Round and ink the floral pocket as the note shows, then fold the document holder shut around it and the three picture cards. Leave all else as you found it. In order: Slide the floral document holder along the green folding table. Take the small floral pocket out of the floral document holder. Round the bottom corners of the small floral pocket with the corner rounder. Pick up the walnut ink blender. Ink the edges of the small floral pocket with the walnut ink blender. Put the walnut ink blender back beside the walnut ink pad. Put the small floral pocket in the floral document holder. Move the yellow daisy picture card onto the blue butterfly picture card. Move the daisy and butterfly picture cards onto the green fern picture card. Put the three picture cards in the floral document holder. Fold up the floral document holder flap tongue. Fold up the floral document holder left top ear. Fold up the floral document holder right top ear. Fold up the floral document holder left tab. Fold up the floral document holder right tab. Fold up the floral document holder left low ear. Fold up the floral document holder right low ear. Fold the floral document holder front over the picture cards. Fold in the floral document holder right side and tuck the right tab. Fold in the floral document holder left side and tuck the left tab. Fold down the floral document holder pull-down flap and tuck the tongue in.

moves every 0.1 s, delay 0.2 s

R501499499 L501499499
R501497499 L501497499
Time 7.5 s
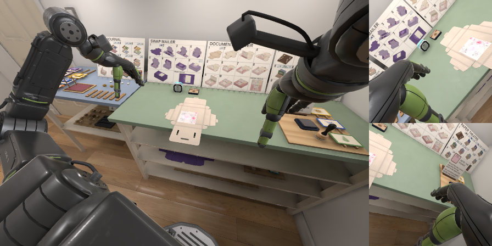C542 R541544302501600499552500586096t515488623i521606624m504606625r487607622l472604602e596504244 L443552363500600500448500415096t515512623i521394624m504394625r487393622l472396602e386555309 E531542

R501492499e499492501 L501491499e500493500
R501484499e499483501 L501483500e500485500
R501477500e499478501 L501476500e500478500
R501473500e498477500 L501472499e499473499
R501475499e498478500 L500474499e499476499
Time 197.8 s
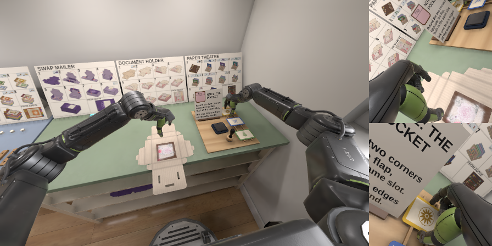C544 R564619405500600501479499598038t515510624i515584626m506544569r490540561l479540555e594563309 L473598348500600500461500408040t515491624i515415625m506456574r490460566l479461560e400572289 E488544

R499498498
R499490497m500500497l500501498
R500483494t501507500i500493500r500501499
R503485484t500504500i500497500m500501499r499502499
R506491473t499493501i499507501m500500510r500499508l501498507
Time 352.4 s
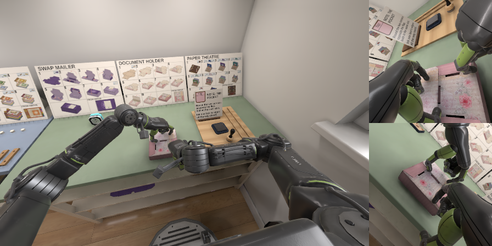C544 R486617319496600508455491589039t515510615i515584616m506544574r490540566l479539559e572588312 L469615348503600502418504443040t515491615i515416617m506456574r490460566l479461560e398586281 E488544

R501476501i501500502 L498476496501498500500t502502505i500495505
R504469502501499500500t500498503i500505504 L492466494502496500500t501501504
R516470510505498499500t502496505 L478471487505488500500t500500502i499500500
R529476519508497498500e534478496 L465481480507481500500t499501501i500501499
R536481524510497497500t500499503i500501501e546478489 L459488476508477500500
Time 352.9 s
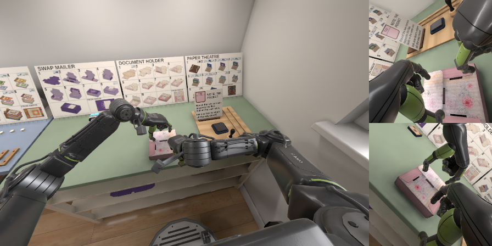C544 R487607320496599509454490588044t515507620i515587623m506544574r490540566l479539559e573582315 L466604346503600505421505439046t516494623i515410625m506456574r490460566l479461560e392582279 E488544

R539484526511496497500t499500501e550479481 L459490475509477501500
R540486528511496497500e551481475 L459491476509476501500t500501500
R538487527510496498500e546482472 L458491477509476501500
R524491516506498499500 L458492477509477501500
R509496505 L461492478508478501500
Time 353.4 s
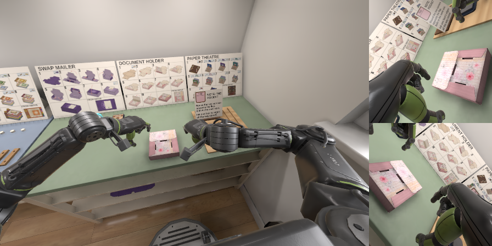C544 R507598335500596527447477582047t515504624i515590624m506544574r490540566l479539559e598571304 L444598334497598521453517413047t515496623i515411624m506456574r490460566l479461560e376581258 E488544

R500499500501500500500 L475495486505486500500
L491498495502495500500
hold
hold
hold
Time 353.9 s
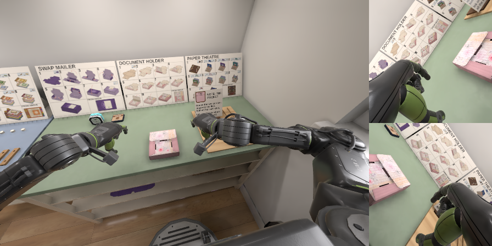C544 R511596338500595531446474580047t515504624i515590624m506544574r490540566l479539559e601570303 L430596328490595530476527407047t515496623i515411624m506456574r490460566l479461560e371580248 E488544

hold
hold
L501499499
hold
hold
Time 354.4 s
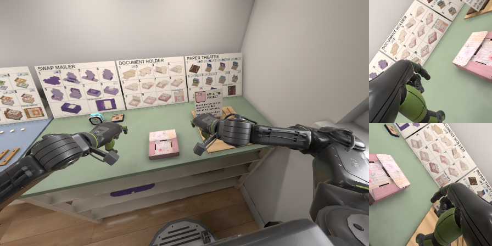C544 R511597338500595531446474580047t515504624i515590624m506544574r490540566l479539559e601570303 L430596328490595529476526407047t515496623i515411624m506456574r490460566l479461560e371580248 E488544

hold
hold
hold
hold
hold
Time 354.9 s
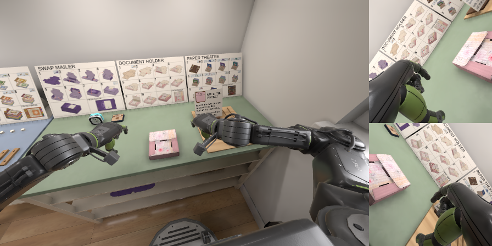C544 R511597338500595531446474580047t515504624i515590624m506544574r490540566l479539559e601570303 L431596328490595529476526407047t515496623i515411624m506456574r490460566l479461560e371580248 E488544

done
